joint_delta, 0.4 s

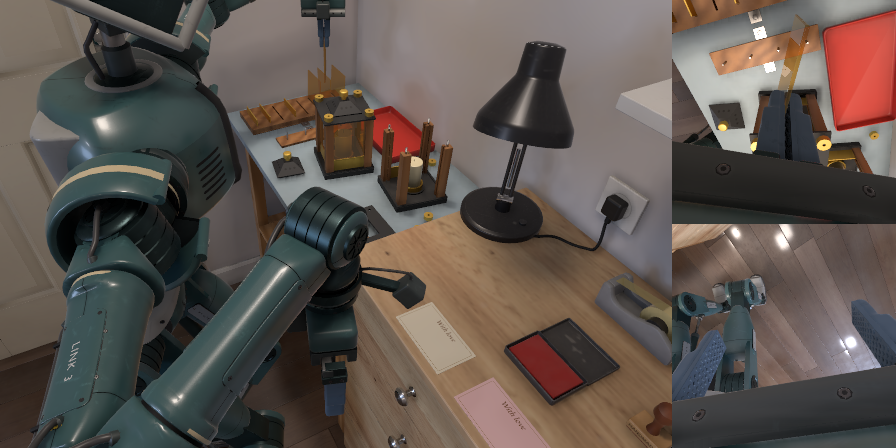R joints 108 92 -83 135 -73 107 -134, 269 -349 1075, 0 -1 -100, 0 -100 1, 110. L joints 89 85 -74 71 84 -103 66, 372 638 1054, 1 2 -100, 99 -14 1, 2. Torso joints 410. Base. Camera 235 -692 1597, 9 74 -67, 99 -13 0

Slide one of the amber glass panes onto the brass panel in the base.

R531500470499500501500500 L622419441556527424426498 B500500500
